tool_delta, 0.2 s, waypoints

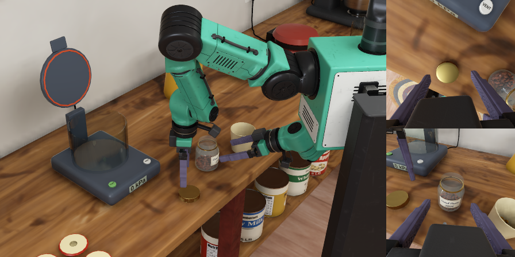R 129 910 1243, -79 50 36, 41 -1 91, 80. L -2 915 1138, 1 100 0, 7 0 100, 80. Camera 990, 1 56 83, 100 -2 0

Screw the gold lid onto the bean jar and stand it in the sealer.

R501500502500500500500 L501492507500500496500
